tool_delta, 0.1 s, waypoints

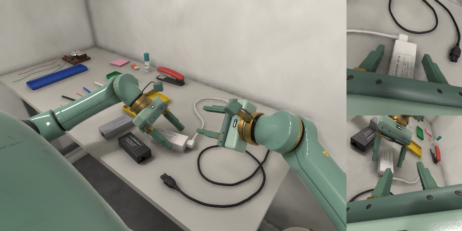R 77 345 455, -63 35 69, 30 -71 64, 50. L -5 438 504, 71 61 -34, -43 0 -91, 78. Camera 475, -1 58 81, 100 2 0

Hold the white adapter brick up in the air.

R500500500500500500500 L499500516499500501500
